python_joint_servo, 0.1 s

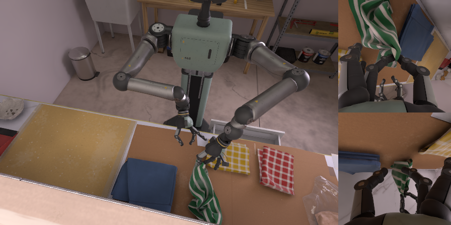R joints 78 23 -96 120 -65 -58 61, 524 21 963, 66 26 -70, -36 93 0, 30, tips 0 -25 145, 23 102 129, 0 23 147, -23 103 129. L joints 104 38 -109 92 -48 9 -97, 664 114 1050, 31 -40 -86, 33 -80 49, 0, tips 0 13 144, 23 -77 146, 0 -4 145, -23 -78 145. Torso joints 786. Base. Camera 1103 48 1979, -59 -13 -79, -22 98 1
right.servo_j([1.356, 0.410, -1.684, 2.087, -1.133, -1.020, 1.071])
right.gripper.move(0.030)
right.move_thumb(0.000, -0.025, 0.145)
right.move_index(0.023, 0.102, 0.129)
right.move_middle(0.000, 0.023, 0.147)
right.move_ring(-0.023, 0.103, 0.129)
left.servo_j([1.822, 0.671, -1.905, 1.613, -0.845, 0.151, -1.694])
left.gripper.move(0.000)
left.move_thumb(0.000, 0.013, 0.144)
left.move_index(0.023, -0.077, 0.146)
left.move_middle(0.000, -0.004, 0.145)
left.move_ring(-0.023, -0.078, 0.145)
torso.move(0.786)
base.move(0.000, 0.000, 0.000)

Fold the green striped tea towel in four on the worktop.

right.servo_j([1.328, 0.321, -1.685, 2.034, -1.229, -1.105, 1.201])
right.move_index(0.023, 0.103, 0.129)
left.servo_j([1.821, 0.671, -1.906, 1.613, -0.844, 0.151, -1.695])
left.move_thumb(0.000, 0.003, 0.140)
left.move_middle(0.000, 0.010, 0.138)
